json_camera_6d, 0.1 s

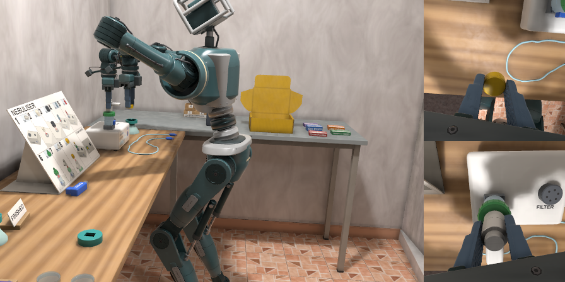R -443 -155 1828, -5 97 25, -17 -26 95, 28. L -329 -149 1707, -5 97 25, 20 -24 95, 27. Base. Camera 522, 4 -97 -25
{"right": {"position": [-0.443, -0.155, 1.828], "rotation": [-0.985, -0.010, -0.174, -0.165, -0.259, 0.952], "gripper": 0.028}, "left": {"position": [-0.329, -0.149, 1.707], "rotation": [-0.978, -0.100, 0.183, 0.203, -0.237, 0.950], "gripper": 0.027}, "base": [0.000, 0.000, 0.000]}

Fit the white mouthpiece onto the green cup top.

{"right": {"position": [-0.443, -0.134, 1.833], "rotation": [-0.985, -0.001, -0.173, -0.167, -0.257, 0.952], "gripper": 0.001}, "left": {"position": [-0.330, -0.148, 1.707], "rotation": [-0.978, -0.099, 0.184, 0.203, -0.237, 0.950], "gripper": 0.000}, "base": [0.000, 0.000, 0.000]}
